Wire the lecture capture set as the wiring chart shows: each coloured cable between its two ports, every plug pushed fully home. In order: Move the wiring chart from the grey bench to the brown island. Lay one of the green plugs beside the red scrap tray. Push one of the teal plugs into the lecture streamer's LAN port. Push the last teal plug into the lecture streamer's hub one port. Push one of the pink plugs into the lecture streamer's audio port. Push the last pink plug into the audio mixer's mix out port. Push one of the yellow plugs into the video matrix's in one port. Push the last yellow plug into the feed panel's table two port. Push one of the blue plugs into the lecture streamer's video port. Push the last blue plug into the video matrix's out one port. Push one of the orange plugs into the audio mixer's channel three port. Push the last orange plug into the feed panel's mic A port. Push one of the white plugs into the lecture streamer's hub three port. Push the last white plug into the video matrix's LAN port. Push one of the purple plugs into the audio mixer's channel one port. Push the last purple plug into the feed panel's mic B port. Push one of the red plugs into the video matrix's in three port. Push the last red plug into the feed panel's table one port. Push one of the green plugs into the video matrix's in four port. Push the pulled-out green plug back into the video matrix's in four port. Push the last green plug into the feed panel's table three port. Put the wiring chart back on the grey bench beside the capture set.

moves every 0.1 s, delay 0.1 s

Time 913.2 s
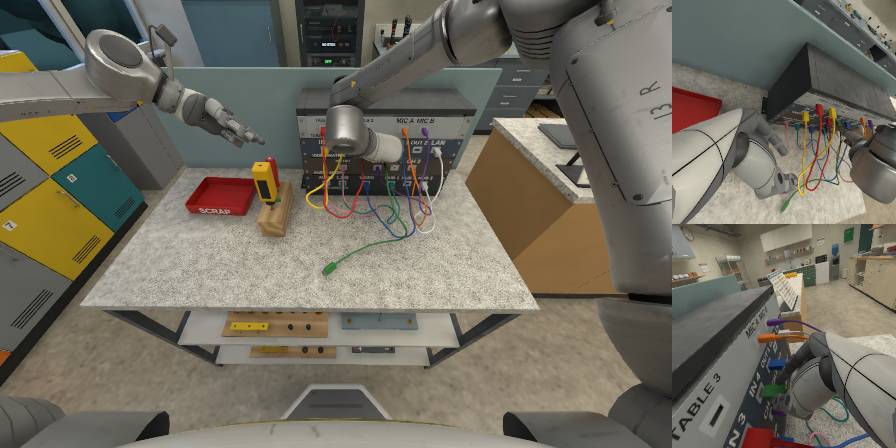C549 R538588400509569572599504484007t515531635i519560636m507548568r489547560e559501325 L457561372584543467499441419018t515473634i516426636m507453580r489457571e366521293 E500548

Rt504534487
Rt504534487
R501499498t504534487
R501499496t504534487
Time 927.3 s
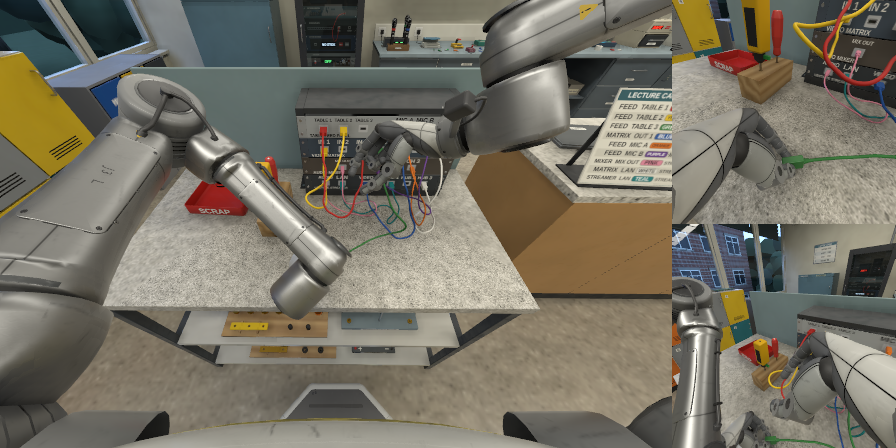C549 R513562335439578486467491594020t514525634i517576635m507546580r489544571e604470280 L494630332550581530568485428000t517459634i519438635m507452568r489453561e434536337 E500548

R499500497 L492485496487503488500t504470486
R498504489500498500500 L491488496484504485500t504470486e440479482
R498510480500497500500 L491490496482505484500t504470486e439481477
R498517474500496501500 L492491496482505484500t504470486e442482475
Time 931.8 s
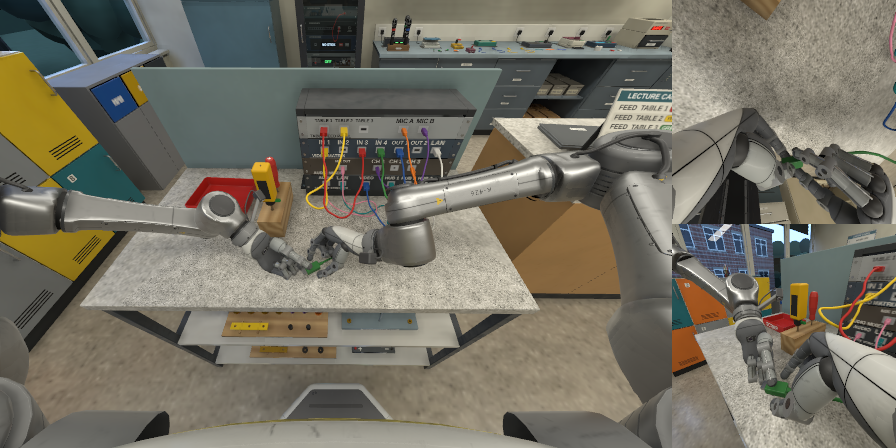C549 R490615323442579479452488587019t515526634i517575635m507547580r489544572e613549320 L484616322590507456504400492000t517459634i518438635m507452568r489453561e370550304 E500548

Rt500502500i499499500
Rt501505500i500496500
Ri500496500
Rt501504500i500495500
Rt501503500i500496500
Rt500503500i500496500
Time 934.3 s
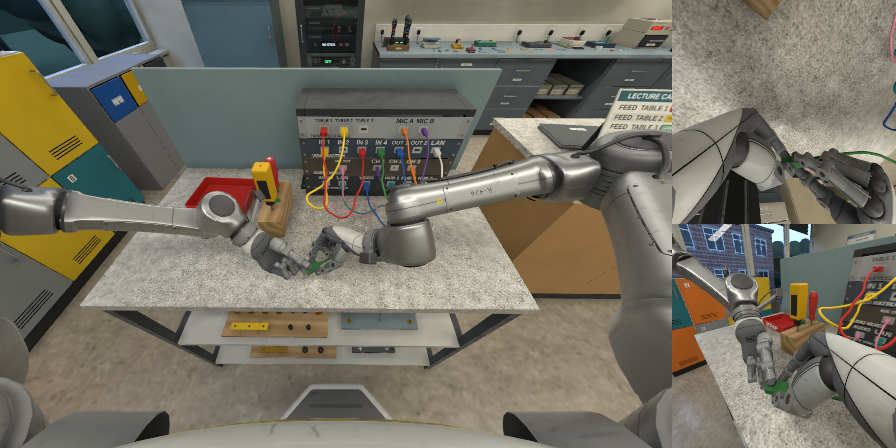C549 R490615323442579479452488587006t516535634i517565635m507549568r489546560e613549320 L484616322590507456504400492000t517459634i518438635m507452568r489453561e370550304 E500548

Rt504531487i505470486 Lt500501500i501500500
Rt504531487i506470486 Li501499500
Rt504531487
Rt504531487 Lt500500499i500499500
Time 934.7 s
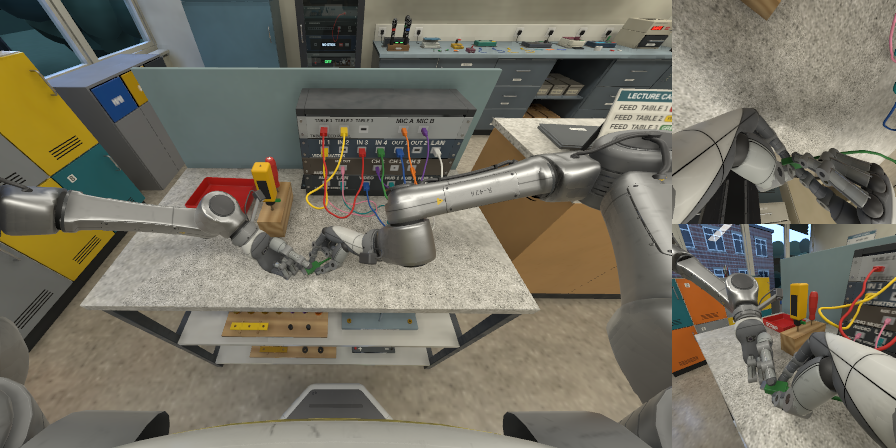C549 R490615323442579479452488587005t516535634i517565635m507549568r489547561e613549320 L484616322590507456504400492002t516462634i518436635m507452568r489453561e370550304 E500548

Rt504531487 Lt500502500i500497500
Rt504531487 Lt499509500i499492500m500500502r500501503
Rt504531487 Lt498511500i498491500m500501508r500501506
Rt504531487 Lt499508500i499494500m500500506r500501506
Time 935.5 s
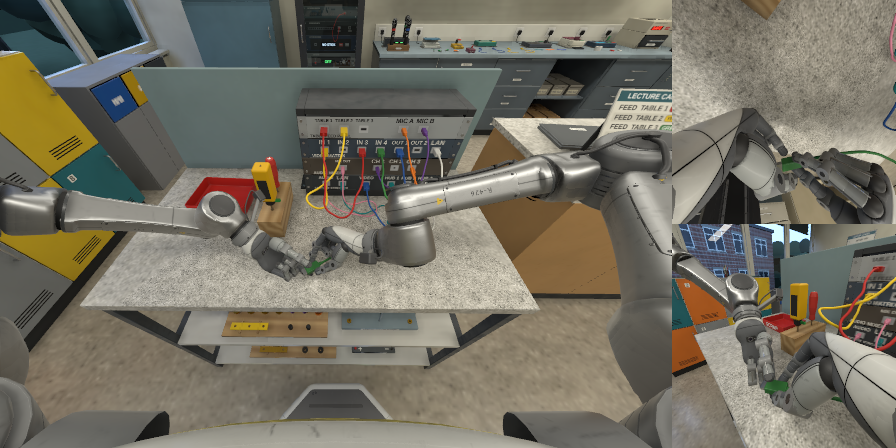C549 R490615323442579479452488587005t516535634i517565635m507549568r489547561e613549320 L484616322590507456504400492016t515473634i516426635m507454576r489456570e370551304 E500548

Rt504531487 L498498499t500500501i500499500r500500501
Rt504531487 L486493498m500499501
Rt504531487 L472483499501500501500t500501500m500499501
Rt504531487 L463467500506501503500m500499501
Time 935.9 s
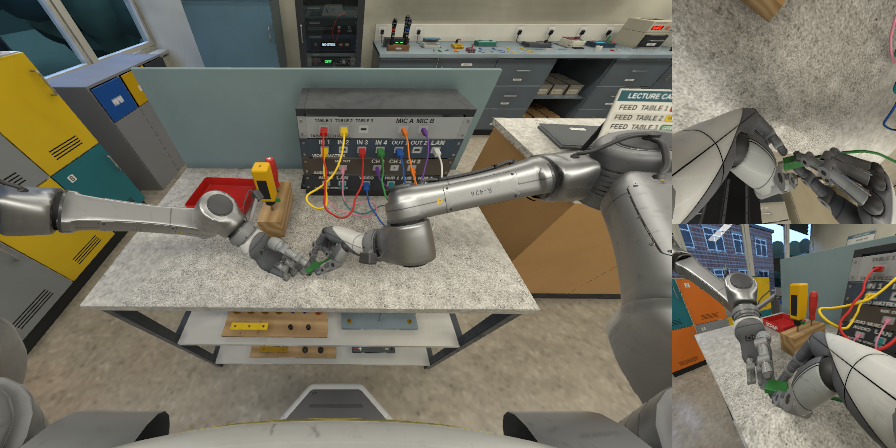C549 R490615323442579479452488587005t516535634i517565635m507549568r489547561e612549320 L482615321590507456504400492017t515473635i516425635m507454579r489457571e368550302 E500548

R500499498t504531487 L462452502512503505500i500501500m500499501
Rt504531487 L465442505517504506500
R501496498t504531487 L469438511520504506500e488458464
R498481498498500500500t504531487 L474436518522504504500e492465468
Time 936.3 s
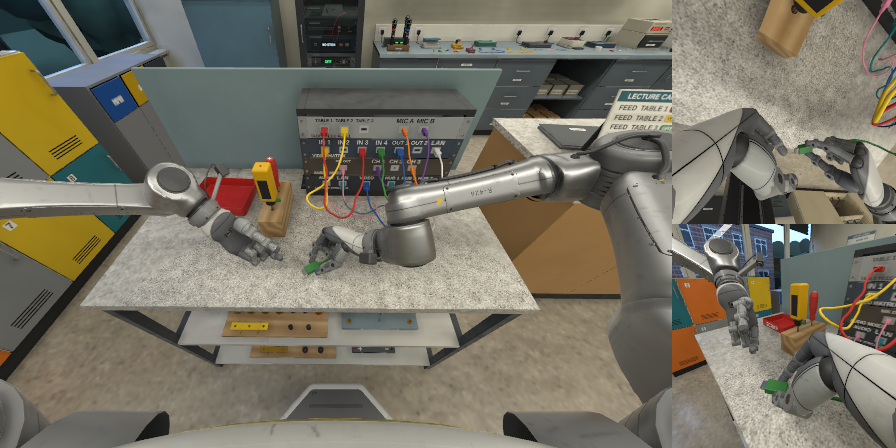C549 R490615323442579479452488587005t516535634i517565635m507549568r489547561e613549320 L467599323588519456510403477018t515473634i516425635m507453580r489457571e359535288 E500548

R495464498496502499500t504531487 L478437525522505502500e496473476
R496449500494510499500t504531487 L482441534523506501500
R499443502494520499500t504531487 L486447542523506499500
R502441506494528499500t504531487e488465502 L492457551523505497500
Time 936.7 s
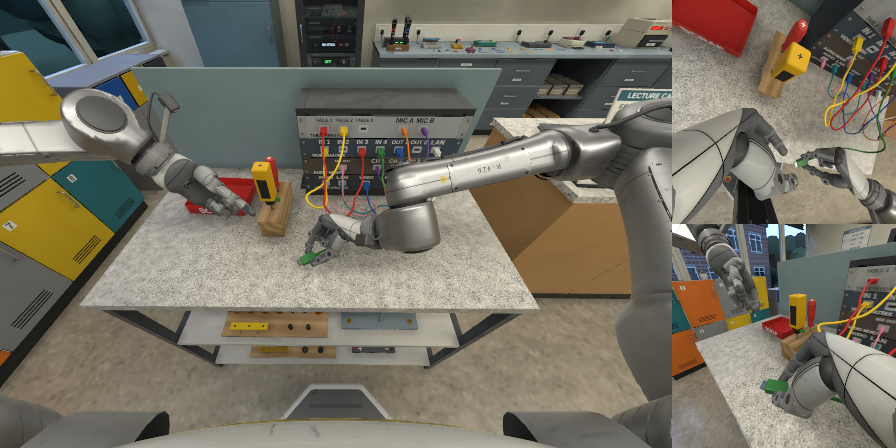C548 R489602323442578478457493590005t516535634i517565635m507549568r489547561e611538321 L457574334584536460511416447018t515473634i516426635m507453580r489457571e357522277 E500548

R504442509494532499500t504531487e480461504 L497468557522505495500
R506443514497535499500t504531487e472455504 L501482558519505495500
R509445518499535499500t504531487e471455501 L504494553515504495500
R515449523500536499500t504531487e475458498 L506503545
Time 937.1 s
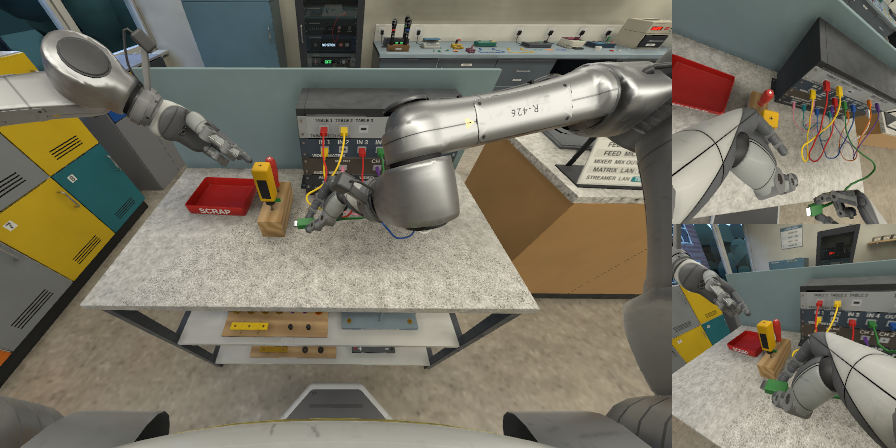C548 R491575329437578503506500600005t516535634i517565635m507549568r489547561e601517321 L455560360583543466500438422018t515473634i516426635m507453580r489457571e361524287 E500548

R522455527500536499500t504531487e480464495 L507505534503500498500
R529463532500536498500t504531487 L506504518
R533471536500536498500t504531487 L504502505501499500500
R534481540500536498500t504531487
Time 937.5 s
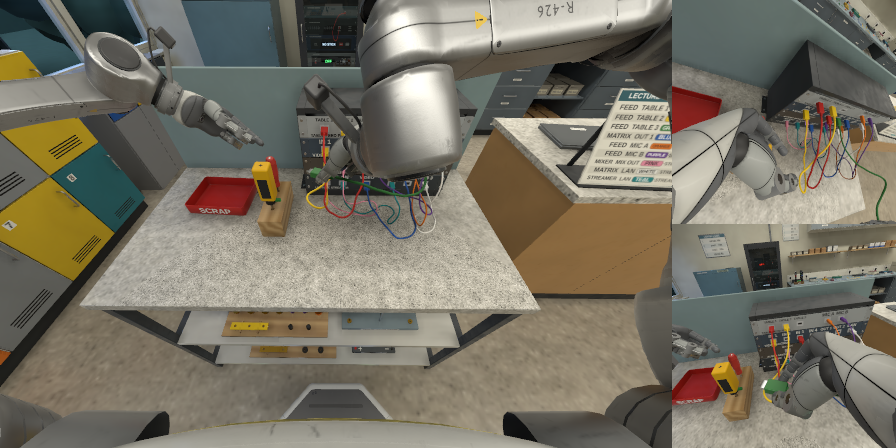C549 R499559340445579529548501588005t516535634i517565635m507549568r489547561e596506319 L457562371584543466497441419018t515473634i516426635m507453580r489457571e365527294 E500548

R533492543500536498500t504531487e484487500
R531504547499537498500t504531487e477484501
R527512549500537499500t504531487e467480501
R522519550500537499500t504531487e458486505
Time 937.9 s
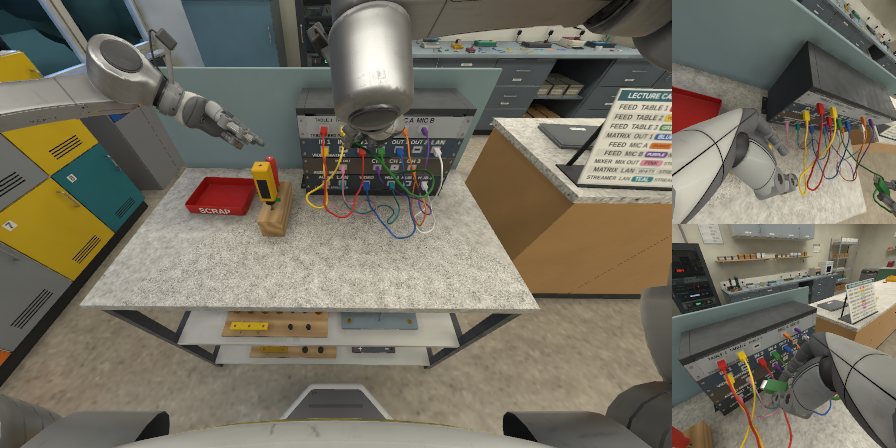C549 R515556361471580552588501548005t516535634i517565635m507549568r489547561e587498319 L457562372584543467498442419018t515473634i516426635m507453580r489457571e365527294 E500548

R518523550500535499500t504531487e454499511
R513527549500529499500t504531487e457514517
R509529546500522499500t504531487e461517516
R507524540500512499500t504531487e471517513
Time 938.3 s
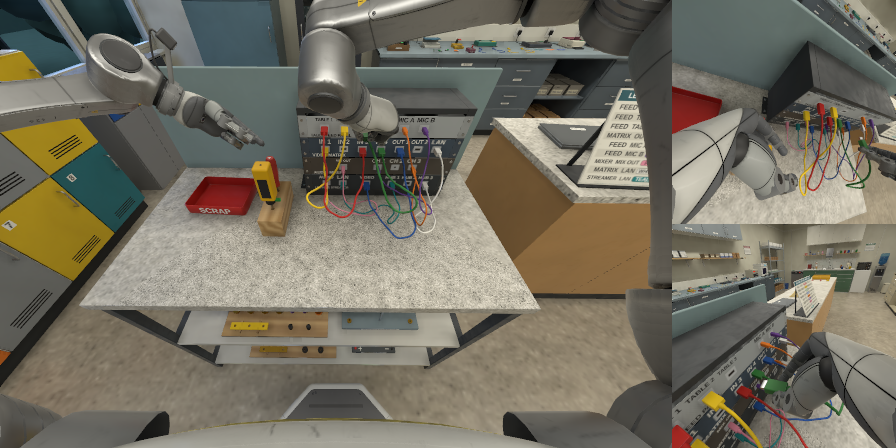C549 R522566382497581558600500505005t516535634i517565635m507549568r489547561e571500324 L457562372584543467498442419018t515473634i516426635m507453580r489457571e365527294 E500548

R505515533t504531487e483516510 L501498498
R503509525t504531487e491514507
R502505518t504531487
R502503510t504531487
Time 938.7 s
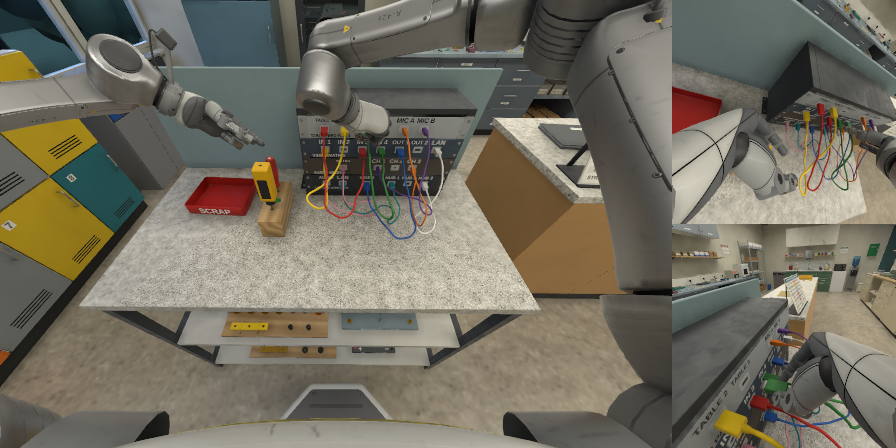C549 R523572394502582558600500498005t516535634i517565635m507549568r489547561e566504326 L457562371584543467498442419018t515473634i516426635m507453580r489457571e365527293 E500548

Rt504531487 L501499499
Rt504531487
R501499499t504531487
Rt504531487
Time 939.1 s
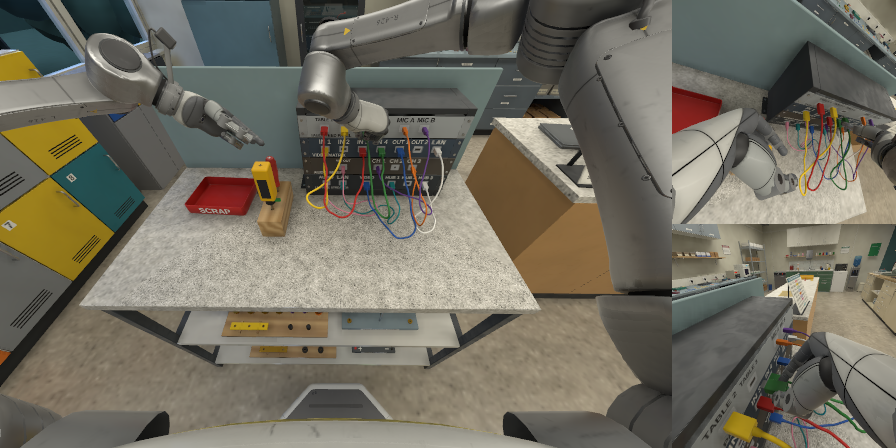C549 R524573397502581558600500498005t516535634i517565635m507549568r489547561e565505326 L457562371584543467498442419018t515473634i516426635m507453580r489457571e365527293 E500548

Rt504531487
Rt504531487
Rt504531487
Rt504531487
Rt504531487
Rt504531487
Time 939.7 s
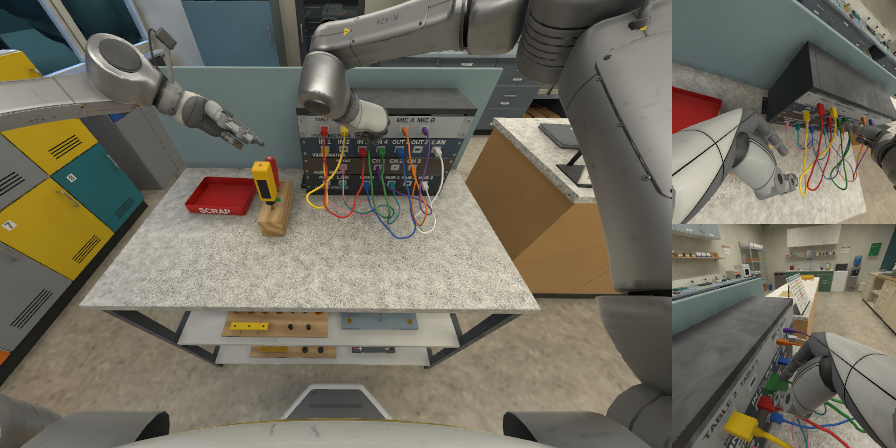C549 R524573397501581558600500498005t516535634i517565635m507549568r489547561e565505326 L457562371584543467498442419018t515473634i516426635m507453580r489457571e365527294 E500548

Rt504531487
Rt504531487
Rt504531487
Rt504531487
Rt504531487
R501499500502500500500t504531487
R501498503504500500500t504531487
R500498504504500499500t504531487
R500499505504500499500t504531487
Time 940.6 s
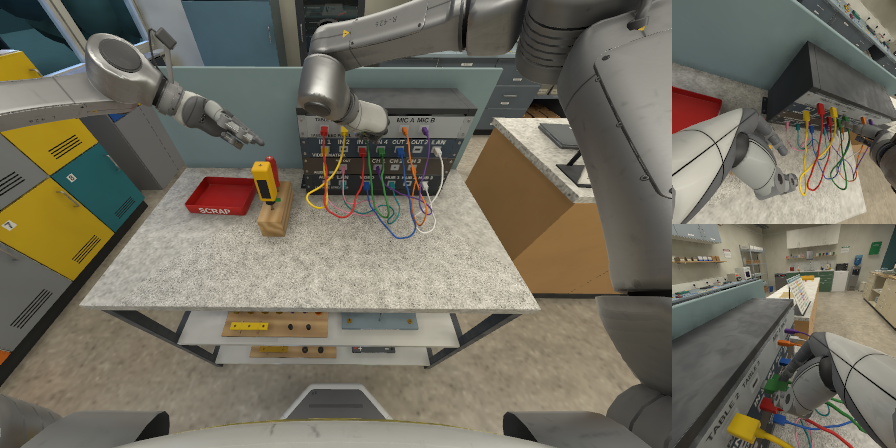C549 R524572398502579561600499498005t516535634i517565635m507549568r489547561e565505327 L457562371584543467498442419018t515473634i516426635m507453580r489457571e365527294 E500548

R501500505503500499500t504531487
R501500506t504531487
R501499504t504531487
Rt504531487
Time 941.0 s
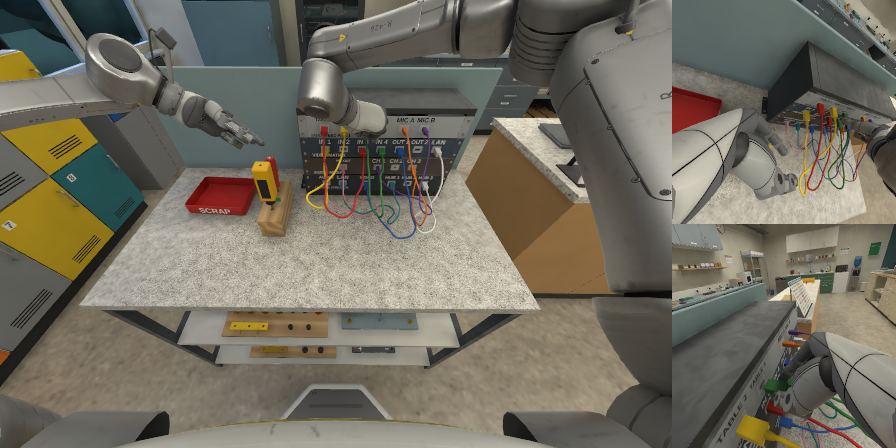C549 R523573401503577563600498498005t516535634i517565635m507549568r489547561e563506327 L457562371584543467498442419018t515473634i516426635m507453580r489457571e365527294 E500548

Rt504531487
Rt504531487
Rt504531487
Rt504531487
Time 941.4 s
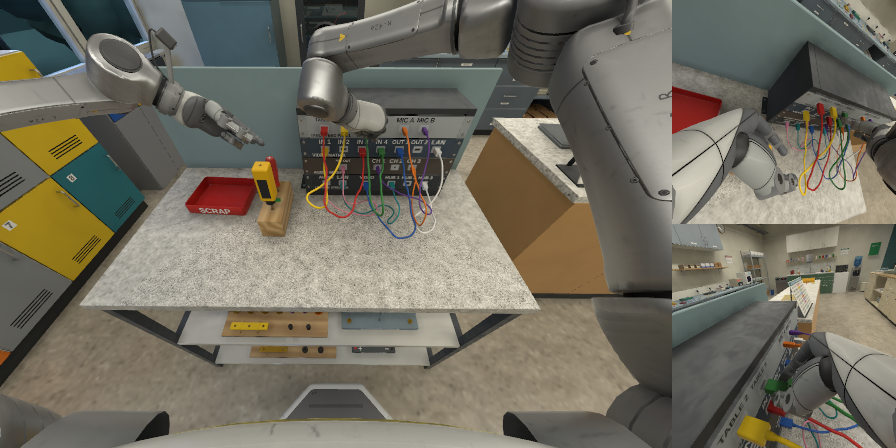C549 R523572401503577563600498498005t516535634i517565635m507549568r489547561e563506327 L457562371584543467498442419018t515473634i516426635m507453580r489457571e365527294 E500548

Rt504531487
Rt504531487
Rt504531487
Rt504531487
Rt504531487
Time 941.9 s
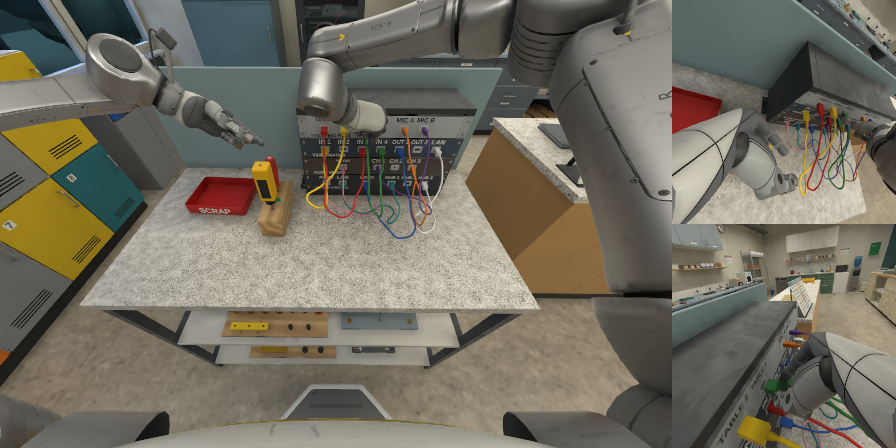C549 R523572401503577563600498498005t516535634i517565635m507549568r489547561e563506327 L457562371584543467498442419018t515473634i516426635m507453580r489457571e365527294 E500548

Rt504531487
R502501500t504531487
R501502500t504531487
R501502501t504531487
R501502502t504531487
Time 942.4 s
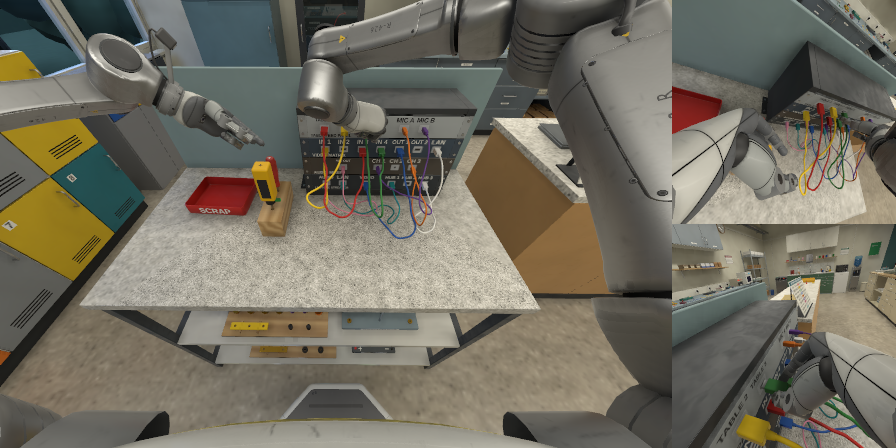C549 R523573401503577563600498498005t516535634i517565635m507549568r489547561e563506327 L457562371584543467498442419018t515473634i516426635m507453580r489457571e365527294 E500548

R502502504t504531487
R502501505t504531487
R502500506t504531487
R502499508t504531487
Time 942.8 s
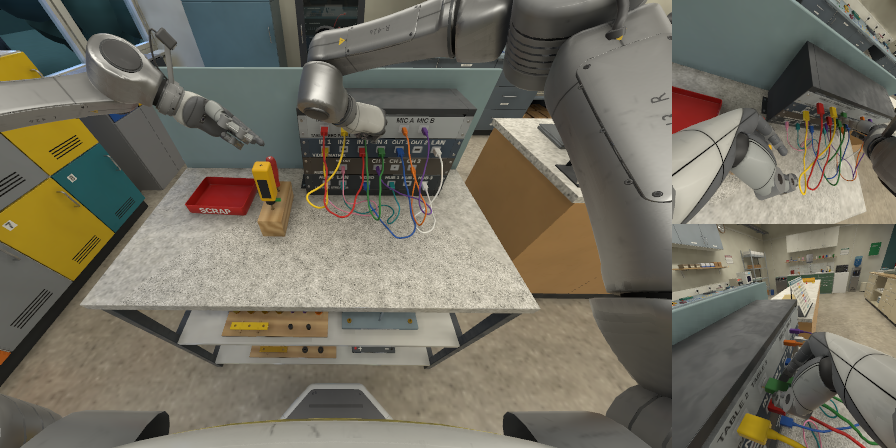C548 R523574402503577563600498498005t516535634i517565635m507549568r489547561e563507328 L457562372584543467498442419018t515473634i516426635m507453580r489457571e365527295 E500548

R503500508t504531487
R503503508t504531487
R503502507t504531487
R502499506t504531487i506470486
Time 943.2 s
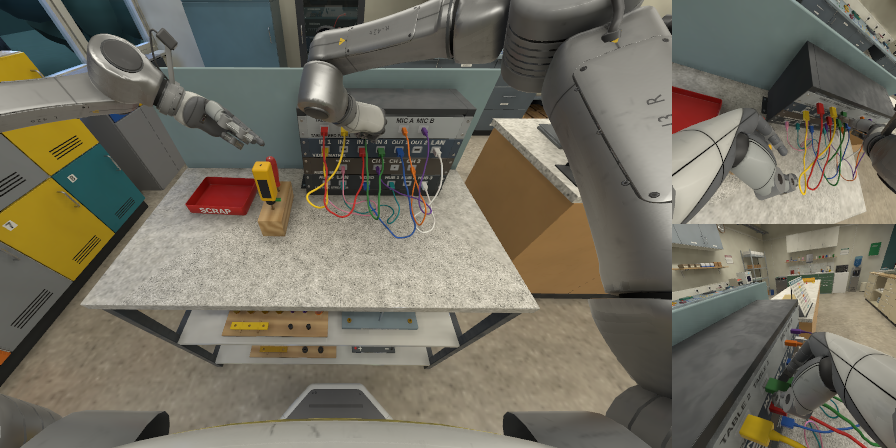C548 R523574403503577563600498498005t516535634i517565635m507549568r489547561e562507329 L457562372584543467498442419018t515473634i516426635m507453580r489457571e365527295 E500548

Rt504531487
R503501506t504531487
R503502506t504531487
R502501506t504531487
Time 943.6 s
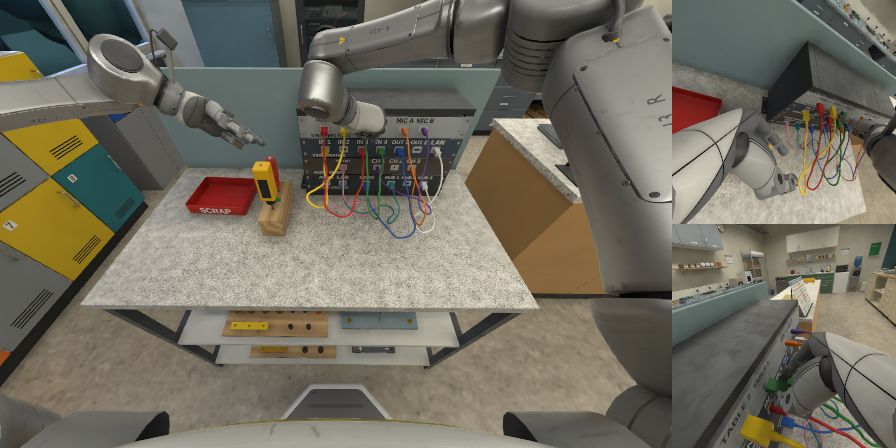C548 R523574403503577563600498498005t516535634i517564635m507549568r489547561e562507329 L457562372584543467498442419018t515473634i516426635m507453580r489457571e365527295 E500548

Rt504531487
Rt504531487
Rt504531487
Rt504531487
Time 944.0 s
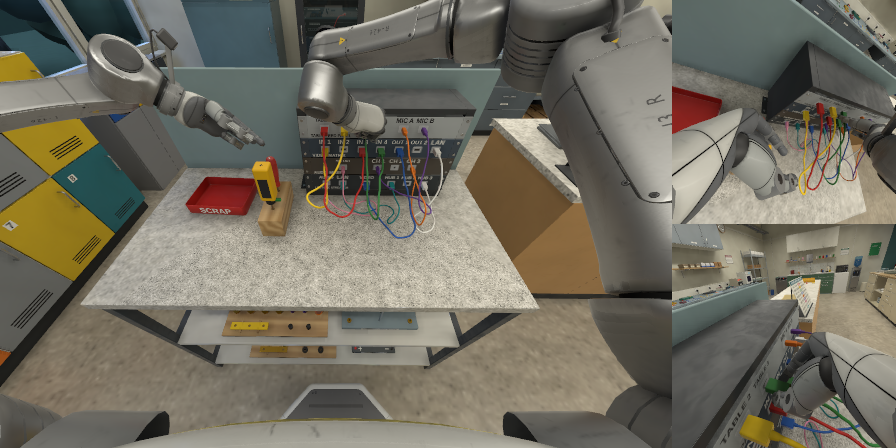C548 R523574403503577563600498498005t516535634i517565635m507549568r489547561e562507329 L457562372584543467498442419018t515473634i516426635m507453580r489457571e365527295 E500548

Rt504531487
Rt504531487
Rt503528489i505472488
R502500503t501513496i502487496
R502499499t500499500i499500500
R501499498i499500500
